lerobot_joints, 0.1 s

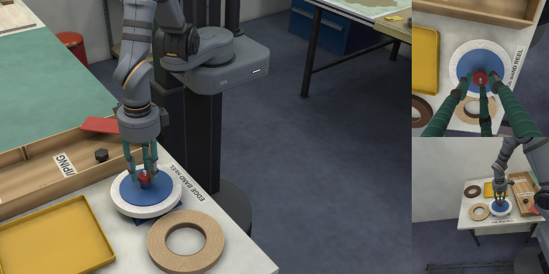R joints 74 -24 25 127 -8 32 -110, 297 -378 97, 1 -1 -100, -79 62 -1, 42. Torso joints 740. Base. Camera 1052 -700 833, -66 45 -61, 56 83 0
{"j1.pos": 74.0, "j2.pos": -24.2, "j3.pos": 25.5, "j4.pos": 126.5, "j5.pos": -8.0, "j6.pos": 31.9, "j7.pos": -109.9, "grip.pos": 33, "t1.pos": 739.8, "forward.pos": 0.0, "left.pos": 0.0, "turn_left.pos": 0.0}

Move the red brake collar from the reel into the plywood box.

{"j1.pos": 74.1, "j2.pos": -24.3, "j3.pos": 25.4, "j4.pos": 126.7, "j5.pos": -7.9, "j6.pos": 31.7, "j7.pos": -110.0, "grip.pos": 17, "t1.pos": 739.8, "forward.pos": 0.1, "left.pos": 0.0, "turn_left.pos": 0.0}
